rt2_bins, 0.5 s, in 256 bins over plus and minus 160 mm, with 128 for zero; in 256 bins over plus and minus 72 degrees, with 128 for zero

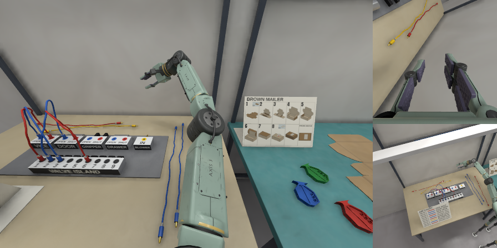R 968 247 295, 30 82 -48, 43 34 84, 40. Base. Camera 244 3 516, 82 2 -57, 3 -100 0

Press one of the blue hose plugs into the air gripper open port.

0 126 52 28 59 119 151 170 128 128 128
